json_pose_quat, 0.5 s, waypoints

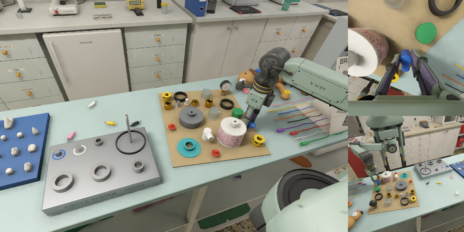R 603 -192 53, 0 0 -100, 56 -83 0, 27. Base. Camera 192 255 558, 68 -24 -69, -28 -96 5
{"arm": {"position": [0.603, -0.192, 0.053], "rotation": [0.000, -0.956, -0.294, -0.001], "gripper": 0.027}, "base": [0.000, 0.000, 0.000]}

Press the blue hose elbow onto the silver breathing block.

{"arm": {"position": [0.606, -0.186, 0.131], "rotation": [0.000, -0.952, -0.306, -0.002], "gripper": 0.016}}
